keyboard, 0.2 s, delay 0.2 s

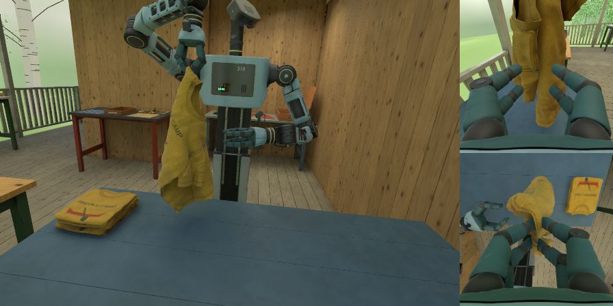R -130 -17 847, -2 99 -14, -100 -1 8, 0, tips 17 -2 130, 19 12 131, -19 2 131, -19 -11 132. L 6 201 847, -98 6 -18, -18 8 98, 40, tips 19 29 132, 19 -28 131, -19 -28 131, -19 28 131. Base. Camera 533, 2 29 96, 100 -6 0

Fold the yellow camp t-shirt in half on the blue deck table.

L> a8 f7 s3 q1 j1
